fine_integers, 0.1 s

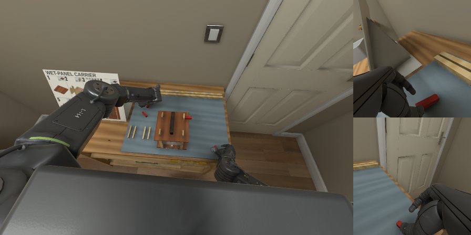R 331 -196 102, 43 27 -86, 52 -85 -1, 13, tips 13 22 104, 12 57 105, 6 36 62, -8 34 55, -18 33 50. L 602 244 58, 27 -3 -96, -9 -100 1, 14, tips 13 -21 104, 13 -57 105, 6 -36 62, -8 -34 55, -18 -32 49. Base. Head 5 60. Camera 121 4 741, 50 4 -87, 9 -100 0
33072,-19551,10156,-27832,-7764,-7631,1253,1294,2151,10437,1235,5720,10493,556,3609,6193,-818,3366,5544,-1816,3307,4991,60236,24447,5759,30914,-1395,4216,1355,1290,-2055,10408,1274,-5712,10541,559,-3628,6184,-809,-3362,5521,-1798,-3223,4947,0,0,0,879,10461

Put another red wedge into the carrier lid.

32574,-20568,8122,-29500,-3745,-7912,1289,1230,2108,10421,1218,5703,10491,551,3620,6215,-817,3360,5489,-1801,3315,4991,60167,24530,5801,30905,-1390,4218,1345,1303,-2050,10406,1307,-5686,10515,554,-3650,6143,-816,-3435,5431,-1772,-3222,4868,-3,-1,-2,877,10459
